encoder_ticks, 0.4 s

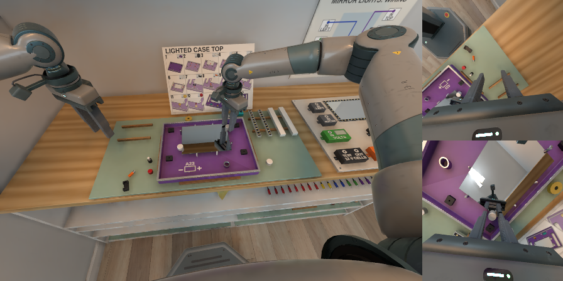R joints 97 32 -110 97 -86 73 -54, 628 -163 50, 0 0 -100, 89 46 0, 34. L joints 99 53 -92 113 97 -93 27, 552 284 172, 0 0 -100, 56 83 0, 50. Torso joints 654. Base. Camera 131 -11 574, 63 -10 -77, -15 -99 0
3154,2407,795,3148,1071,2880,1437,34,3174,2646,1004,3333,3150,994,2350,50,654,0,0,2048

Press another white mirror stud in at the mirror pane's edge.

3171,2408,814,3124,1097,2907,1346,42,3174,2645,1004,3332,3150,994,2350,50,654,0,0,2048
